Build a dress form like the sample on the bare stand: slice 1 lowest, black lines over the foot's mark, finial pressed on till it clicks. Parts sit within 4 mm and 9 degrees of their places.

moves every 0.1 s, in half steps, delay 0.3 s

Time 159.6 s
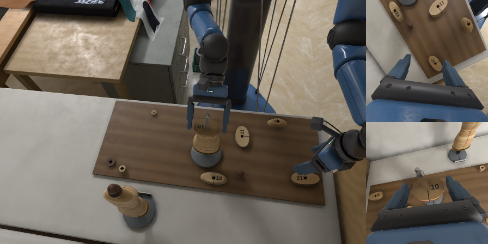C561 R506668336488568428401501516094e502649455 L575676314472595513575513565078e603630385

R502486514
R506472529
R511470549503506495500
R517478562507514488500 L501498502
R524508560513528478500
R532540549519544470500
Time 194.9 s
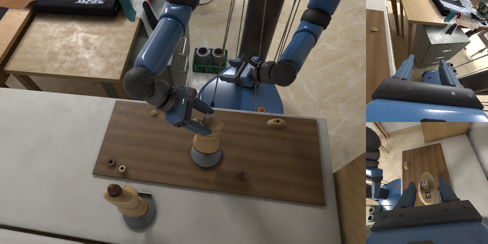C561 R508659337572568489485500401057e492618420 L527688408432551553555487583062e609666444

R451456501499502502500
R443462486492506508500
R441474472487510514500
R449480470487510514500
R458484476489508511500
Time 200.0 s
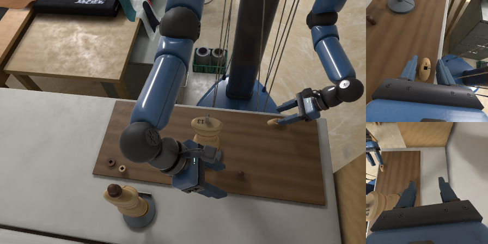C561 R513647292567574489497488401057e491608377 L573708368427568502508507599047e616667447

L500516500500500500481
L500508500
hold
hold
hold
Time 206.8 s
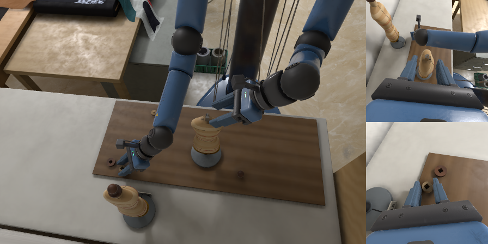C561 R430716324429568481473500596026e493649407 L511649338427568507516507598047e588648394

R500500500500500500504
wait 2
R501480502 L511494501512492497491
R501458502 L525486502527482493500
R507434504504500499500 L550482507536476486500
R516412506508500498500 L567490511536476480500
R534400503504492501500 L561536496518480483500
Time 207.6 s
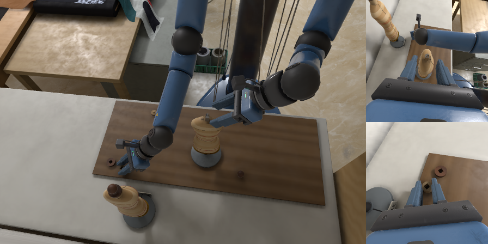C561 R430714324430568480473500596025e494650408 L511649338428569508514503599047e588648394

R550396501495482505500 L547586473494484487500
R560396500487476512500 L531612461482486488500
R565394501482474517500 L519614456478484487500
R568394507481474522500 L512614451480474487500
R569392510484478527500 L508610446485464490500
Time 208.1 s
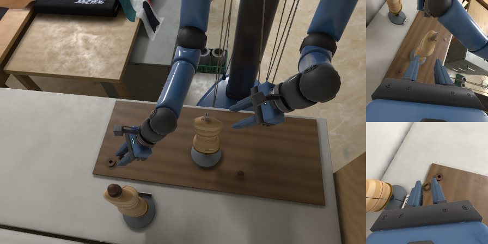C561 R437691324431568476466499594025e498655416 L526656336436576508492483598038e593650395

R569392517493484529500 L503602441495458495500
R572396522504490524500 L499592442502460501500
R578408527515500517500 L508582459502480501500
R583420532525506508500 L517574477498504499500
R595438537530506496500 L516558490493512496500
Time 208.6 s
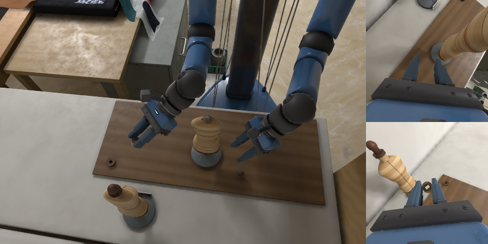C561 R456661327426548453447502585025e506662429 L529686322445582482465497594038e596655403

R607456536531502485500 L514542496493510496500
R614474530527490476500 L509522502496506499500
R615486521519478470500
R598498509503468472500 L498498501
R576506496487466476500
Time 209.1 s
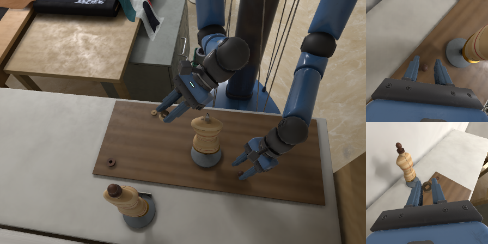C561 R480642336425556464447482583025e515658420 L532705316447582479463499593038e597654401

R551512490483472484500
R531514492485482490500
R515508496492490494500
R506502498
hold
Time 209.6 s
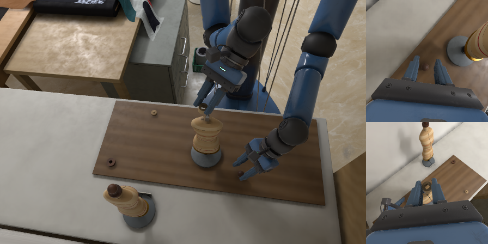C561 R504642338450569448425495566025e519659422 L532705316446582479464500593038e597655401

hold
hold
hold
R498508501
R498518501498500501500
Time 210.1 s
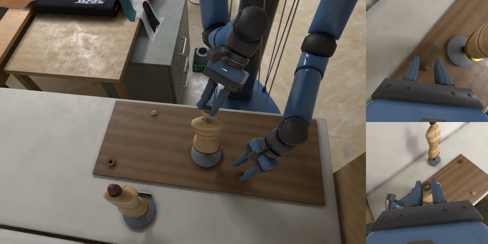C561 R506643337455569443422500562025e519660424 L532705316446582479464500593038e597655401

R500520500
R500518500
R501524502
R501526502
R500526500
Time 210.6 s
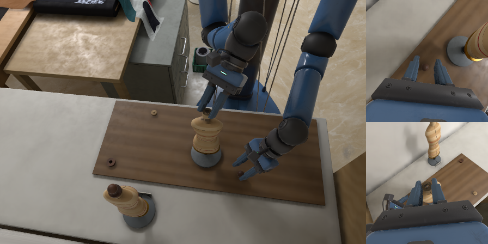C561 R505646337454568443422500562025e518661427 L532705316446582479464500593038e597655401

R498520501500500500520
R498510501
hold
hold
hold
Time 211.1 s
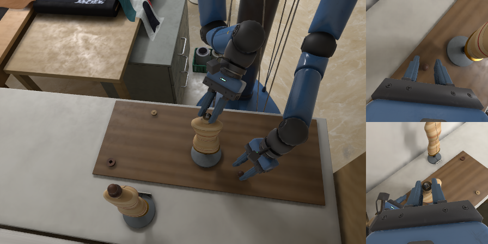C561 R506652337455568442422500562025e517662431 L532705316446582479464500593038e597655401

hold
hold
hold
hold
hold
R502500499
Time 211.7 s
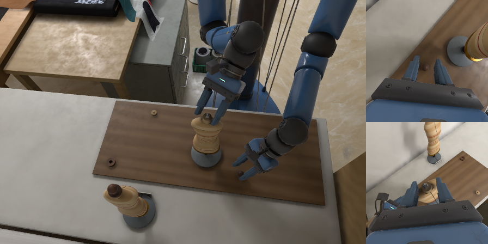C561 R505653337454568443422500562045e517663431 L532705316446582479464500593038e597655401

hold
hold
R500498500
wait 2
R509486510
R517472524
R515466548503500503500
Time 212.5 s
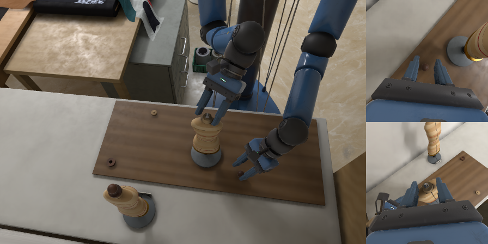C561 R506653337454568442422500562045e517663431 L532705316446582479464500593038e597655401

R499470565505502509505
R454486562500510516500
R411504545496520522500
R387516510489528522500
R382522478484530519500
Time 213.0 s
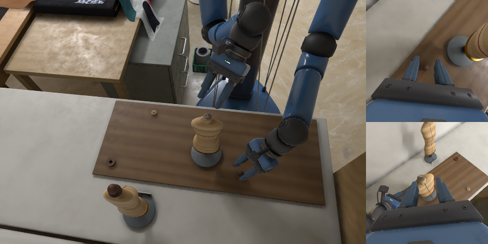C561 R506646348451566444423496563045e518663433 L532705316446582479464500593038e597655401

R386530460483528515500
R392536454484526510500
R395542458486526504500
R399552465489524499500
R402564473495522495500
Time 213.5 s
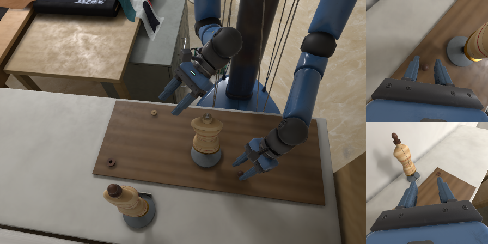C561 R476652346428550453442493581050e512665441 L532705316446582479464500593038e597655401

R406574480499522490500
R412582488502524485500
R419590493507524481500
R426594493509524481500
R429594490509522481500
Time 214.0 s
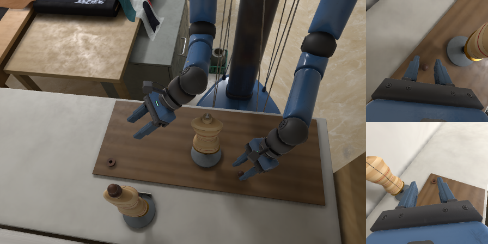C561 R449669338421552468462499592050e506663433 L532705316446582479464500593038e597655401

R431588483506520484500
R433580481503518489500
R439568481498514492500
R448554485496510493500
R464540489495508495500
